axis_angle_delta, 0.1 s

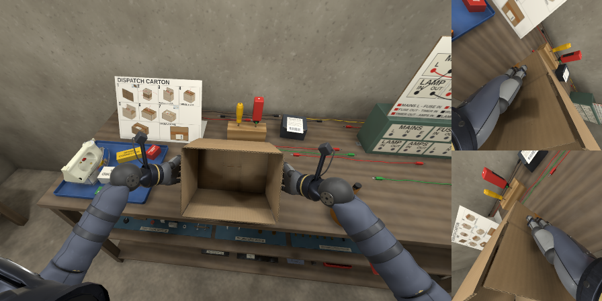R 537 28 197, 2 98 -19, 74 -15 -66, 31, tips 56 104 74, 27 144 96, 5 155 99, -18 146 96, -40 123 85. L 498 214 198, 39 -90 -18, -63 -41 66, 30, tips 55 -104 74, 27 -143 96, 5 -155 101, -17 -145 98, -40 -123 85. Base. Head 16 46. Camera 127 23 694, 67 20 -71, 28 -96 0

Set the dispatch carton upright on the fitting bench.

right position: 1.2 0.7 0.5; rotation: -0.10 0.99 0.11 13.9; gripper: 1.5; thumb: 0.0 0.0 0.0; index: 0.1 -0.3 0.3; middle: 0.0 -0.8 0.9; ring: 0.0 -0.4 0.5; little: 0.0 0.0 -0.1
left position: 1.6 -0.2 0.3; rotation: -0.25 0.96 -0.11 13.6; gripper: 2.6; thumb: 0.1 0.0 0.1; index: 0.0 0.2 0.3; middle: 0.1 0.6 0.6; ring: 0.0 0.1 0.1; little: 0.0 0.1 0.1
base: 0.0 0.0 0.0
